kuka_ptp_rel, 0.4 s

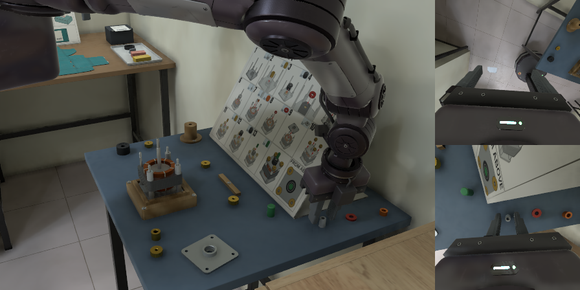R joints 83 61 -119 80 -44 13 45, 494 -372 26, 10 23 -97, 92 -39 1, 28. L joints -9 123 4 111 -71 28 120, 401 424 310, 0 0 -100, 0 -100 0, 110. Torso joints 816. Base. Camera -132 -776 546, 59 67 -46, 75 -66 0

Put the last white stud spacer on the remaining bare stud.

R: PTP_REL {A1 0.09, A2 0.05, A3 0.05, A4 0.19, A5 -0.10, A6 -0.10, A7 0.09}
R: GRIP(0.3)
